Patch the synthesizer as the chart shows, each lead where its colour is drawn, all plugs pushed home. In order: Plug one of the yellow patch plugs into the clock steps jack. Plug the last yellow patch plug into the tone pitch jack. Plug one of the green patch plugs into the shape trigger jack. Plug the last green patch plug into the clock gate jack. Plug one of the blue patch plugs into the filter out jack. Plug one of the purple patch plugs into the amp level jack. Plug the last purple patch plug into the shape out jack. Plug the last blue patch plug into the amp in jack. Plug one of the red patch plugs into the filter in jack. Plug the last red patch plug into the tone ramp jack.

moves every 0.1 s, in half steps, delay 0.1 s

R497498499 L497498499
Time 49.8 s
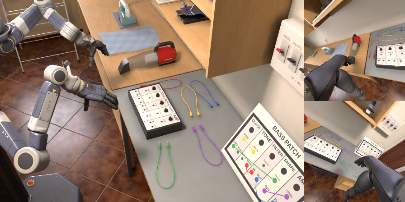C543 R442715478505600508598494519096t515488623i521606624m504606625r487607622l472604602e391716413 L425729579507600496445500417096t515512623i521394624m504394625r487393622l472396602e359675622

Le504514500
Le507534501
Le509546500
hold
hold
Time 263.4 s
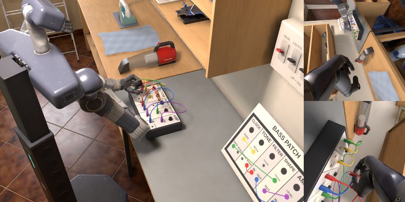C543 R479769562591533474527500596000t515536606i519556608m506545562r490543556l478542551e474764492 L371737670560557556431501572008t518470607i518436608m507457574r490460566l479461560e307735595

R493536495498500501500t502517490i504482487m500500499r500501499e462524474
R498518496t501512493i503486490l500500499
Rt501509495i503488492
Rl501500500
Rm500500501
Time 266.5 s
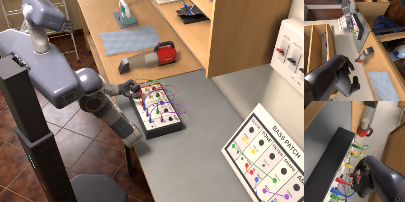C543 R477775562591533474527501596000t513535606i519555607m506545562r490543556l478542550e466769487 L371737670560557556431501572008t518470607i518436608m507457574r490460566l479461560e307735595

R501502497502500499500
R502506499504500498500
R504510503504500498500
R504512504505500497500
R504514504506500499500
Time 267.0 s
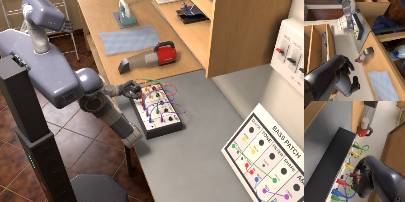C543 R477777562591533475527499596000t512535606i519555607m506545562r490543556l478542550e466770487 L371737670560557556431501572008t518470607i518436608m507457574r490460566l479461560e307735595

R503512501
R501510497
hold
hold
hold
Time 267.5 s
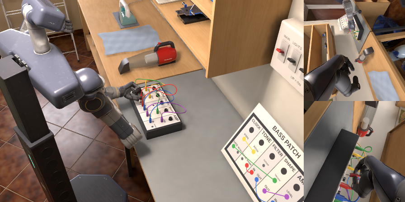C543 R478780563591533475527496596000t512535606i519554607m506545562r490543556l478542550e466770486 L371737670560557556431501572008t518470607i518436608m507457574r490460566l479461560e307735595

R500500500t503511494i502490494
R500504500
R499506498
R499508494
R498506492i500492495
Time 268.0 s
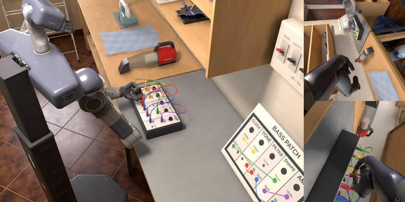C543 R478780564591533475527496596000t512535606i521554607m506545562r490543556l478542550e466770486 L371737670560557556431501572008t518470607i518436608m507457574r490460566l479461560e307735595

R497504490
R496504488t505513493i501489493
R496504488500500500500t505515492i502486491
R497506490t506517491i504483489
R499510494t506519489i504481487
